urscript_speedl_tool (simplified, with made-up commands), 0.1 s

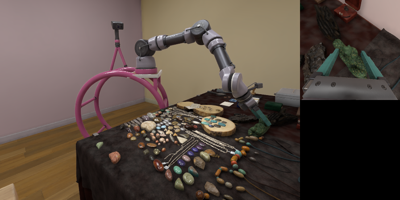R 539 316 691, 65 75 -8, -13 0 -99, 73. Camera 374, -1 28 96, 100 3 0

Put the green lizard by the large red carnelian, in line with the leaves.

speedl(in_tool([-0.003, 0.003, 0.000, 0.00, 0.00, 0.00]), a=5)
rq_move(23)
